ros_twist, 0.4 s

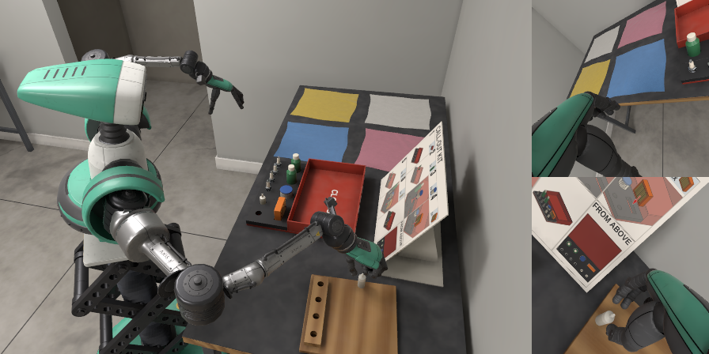R 590 -416 73, 0 0 -100, 94 -33 0, 30, tips 15 24 124, 24 69 126, 6 69 125, -10 41 66, -22 39 59. L 420 357 190, 0 0 -100, -100 1 0, 96, tips 15 12 123, 21 -106 124, 4 -106 125, -13 -107 122, -28 -104 102. Base. Camera 174 -1024 975, 21 75 -63, 95 -31 -5

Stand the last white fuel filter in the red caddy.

right_twist: {linear: {x: 0.001, y: -0.002, z: -0.052}, angular: {x: 0.00, y: 0.00, z: 0.00}}
right_gripper: {position: 0.030}
right_thumb: {thumb_x: 0.000, thumb_y: 0.000, thumb_z: 0.000}
right_index: {index_x: 0.000, index_y: 0.000, index_z: 0.000}
right_middle: {middle_x: 0.000, middle_y: 0.000, middle_z: 0.000}
right_ring: {ring_x: 0.000, ring_y: 0.000, ring_z: 0.000}
right_little: {little_x: 0.000, little_y: 0.000, little_z: 0.000}
left_twist: {linear: {x: 0.000, y: 0.000, z: 0.000}, angular: {x: 0.00, y: 0.00, z: 0.00}}
left_gripper: {position: 0.096}
left_thumb: {thumb_x: 0.000, thumb_y: 0.000, thumb_z: 0.000}
left_index: {index_x: 0.000, index_y: 0.000, index_z: 0.000}
left_middle: {middle_x: 0.000, middle_y: 0.000, middle_z: 0.000}
left_ring: {ring_x: 0.000, ring_y: 0.000, ring_z: 0.000}
left_little: {little_x: 0.000, little_y: 0.000, little_z: 0.000}
cmd_vel: {linear: {x: 0.000, y: 0.000}, angular: {z: 0.000}}
